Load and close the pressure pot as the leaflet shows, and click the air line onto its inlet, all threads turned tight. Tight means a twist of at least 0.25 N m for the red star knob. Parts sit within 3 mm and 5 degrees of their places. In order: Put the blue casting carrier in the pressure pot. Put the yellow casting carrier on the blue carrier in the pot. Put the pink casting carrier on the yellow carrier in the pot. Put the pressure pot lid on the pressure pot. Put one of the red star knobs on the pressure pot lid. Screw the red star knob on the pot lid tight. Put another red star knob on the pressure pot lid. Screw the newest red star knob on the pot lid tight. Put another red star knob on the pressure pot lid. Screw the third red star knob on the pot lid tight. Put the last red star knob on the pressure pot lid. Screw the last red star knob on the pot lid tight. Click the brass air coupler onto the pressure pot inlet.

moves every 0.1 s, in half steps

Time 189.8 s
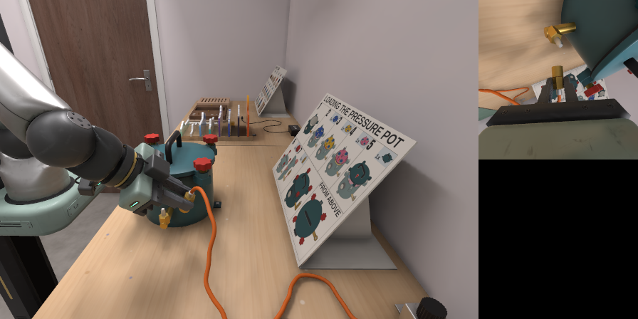C525 R476572353560569540484461591021e372479357

R462482510484462463500
R460482510482462465500
R460482510482462465500
R466486510484464467500
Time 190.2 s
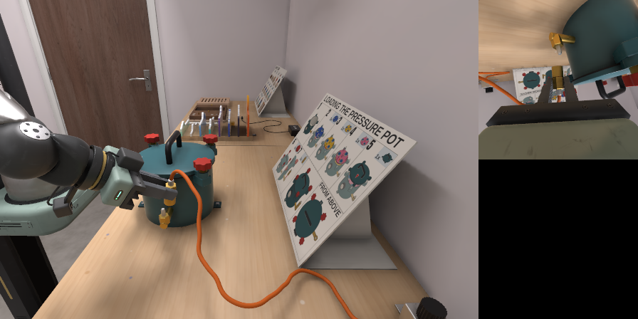C525 R466567356565556551446486583021e360481351

R472494507486466469500
R478504507489474475500
R482516505495488488500
R486520503500496498500
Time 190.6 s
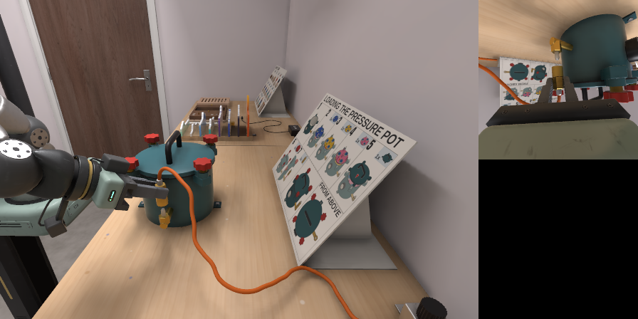C525 R461569357564550558433500574021e354486345

hold
R500502500
hold
hold
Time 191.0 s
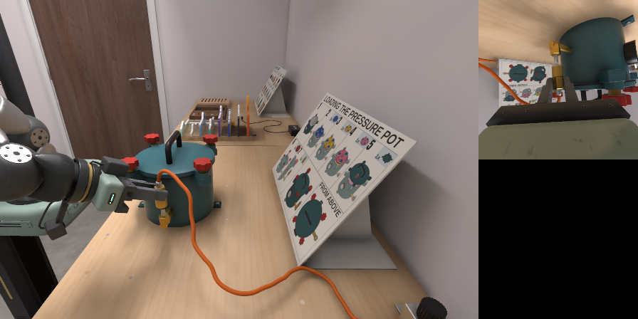C525 R461570357564550558433499574021e354487344

hold
hold
R500502500498498498500
R500506500498494498500
